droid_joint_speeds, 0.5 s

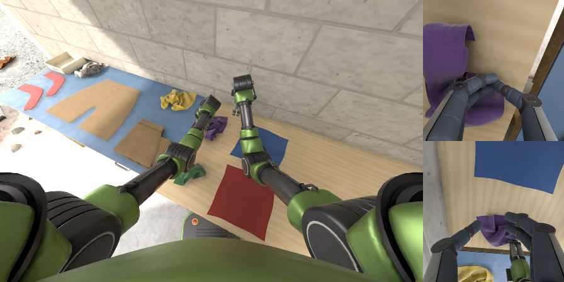R joints -9 35 88 -15 -85 -161, 699 -150 160, 0 0 -100, -97 24 0, 39, tips 0 -28 145, 12 28 147, -12 28 147. L joints -21 42 51 -36 -92 -91, 682 49 14, -2 -7 -100, 34 94 -7, 0, tips 0 5 141, 12 -1 142, -12 -7 144. Torso joints 580. Base. Head 0 58. Camera 104 0 771, 53 0 -85, 0 -100 0

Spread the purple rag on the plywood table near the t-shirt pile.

[0.00, 0.00, 0.00, 0.00, 0.00, 0.00, 0.69, 0.000, 0.000, 0.000, 0.000, 0.000, 0.000, 0.000, 0.000, 0.000, 0.00, -0.05, 0.22, -0.04, 0.01, -0.29, 1.00, 0.000, -0.002, -0.002, 0.000, 0.002, 0.000, 0.000, 0.000, 0.000, 0.000, 0.000, 0.000, 0.000, 0.00, 0.00]
